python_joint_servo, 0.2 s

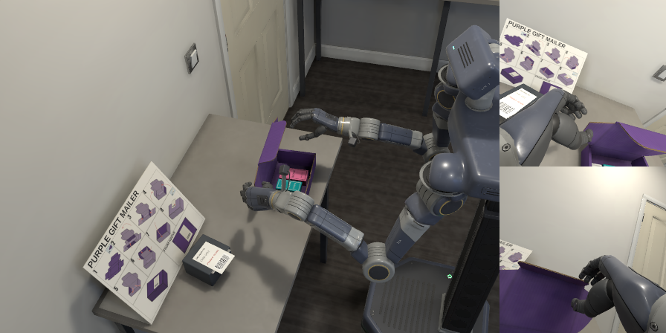R joints 28 9 -53 114 -35 -33 53, 557 -67 1103, 81 25 -53, 57 -15 81, 40, tips 15 19 125, 21 75 126, 4 74 125, -13 75 122, -27 76 109. L joints 34 36 -27 94 43 -65 47, 623 183 1082, 34 -77 -54, -91 -41 2, 30, tips 15 -24 124, 21 -70 126, 4 -69 126, -12 -70 122, -28 -72 109. Torso joints 631. Base. Camera 163 1187 2377, 29 -61 -74, -94 -33 -9
right.servo_j([0.494, 0.163, -0.930, 1.988, -0.617, -0.579, 0.924])
right.gripper.move(0.040)
right.move_thumb(0.015, 0.019, 0.125)
right.move_index(0.021, 0.075, 0.126)
right.move_middle(0.004, 0.074, 0.125)
right.move_ring(-0.013, 0.075, 0.122)
right.move_little(-0.027, 0.076, 0.109)
left.servo_j([0.591, 0.620, -0.468, 1.635, 0.756, -1.134, 0.827])
left.gripper.move(0.030)
left.move_thumb(0.015, -0.024, 0.124)
left.move_index(0.021, -0.070, 0.126)
left.move_middle(0.004, -0.069, 0.126)
left.move_ring(-0.012, -0.070, 0.122)
left.move_little(-0.028, -0.072, 0.109)
torso.move(0.631)
base.move(0.000, 0.000, 0.000)

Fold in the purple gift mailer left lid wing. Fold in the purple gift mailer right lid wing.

right.servo_j([0.625, 0.175, -0.930, 2.033, -0.180, -0.643, 0.760])
left.servo_j([0.590, 0.622, -0.469, 1.632, 0.755, -1.134, 0.829])
left.move_thumb(0.015, -0.025, 0.125)
left.move_index(0.021, -0.069, 0.126)
left.move_middle(0.004, -0.068, 0.125)
left.move_little(-0.028, -0.073, 0.109)
